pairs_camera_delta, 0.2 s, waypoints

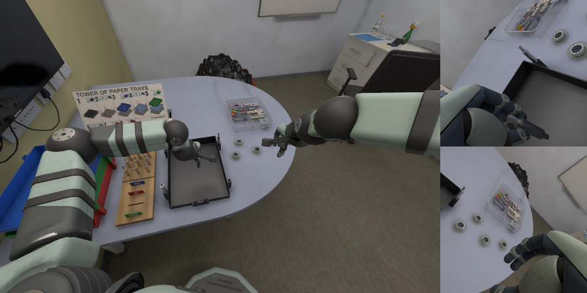R 181 7 525, 0 67 75, 9 -74 66, 30, tips 13 18 105, 20 60 105, 5 61 105, -9 34 55. L -94 52 700, 1 66 75, 1 75 -66, 3, tips 11 -32 104, 20 -51 106, 5 -44 104, -8 -35 47. Base. Camera 707, 0 -66 -75

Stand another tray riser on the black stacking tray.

R: position x=-1 y=+0 z=+0 grip=+1 thumb thumb_x=+0 thumb_y=+0 thumb_z=+0 index index_x=+0 index_y=+0 index_z=+0 middle middle_x=+0 middle_y=+0 middle_z=+0 ring ring_x=+0 ring_y=+0 ring_z=+0 | L: position x=+53 y=+17 z=-9 rotation rx=-0.2 ry=+0.4 rz=+0.2 grip=-3 thumb thumb_x=+4 thumb_y=-11 thumb_z=-4 index index_x=-2 index_y=+12 index_z=-4 middle middle_x=+0 middle_y=+2 middle_z=-1 ring ring_x=+0 ring_y=+0 ring_z=+0 | base forward=+0 left=+0 turn_left=+0.0
